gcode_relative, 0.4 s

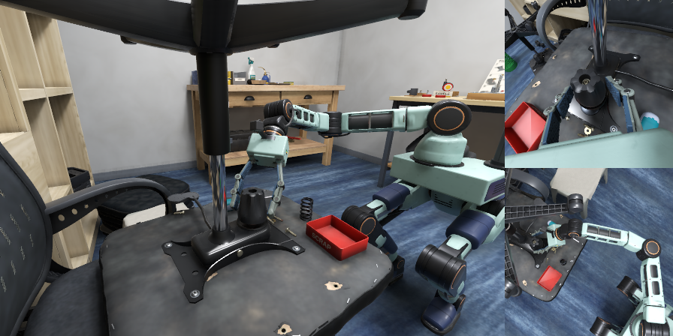R 707 -44 624, 56 49 -67, 68 -73 2, 77. Base. Camera 942 390 886, -45 -83 -33, -88 47 0

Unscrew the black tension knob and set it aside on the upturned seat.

G91 G1 X-2.4 Y3.5 Z-1.0 A1.1 B-1.0 C-26.4 S77.0
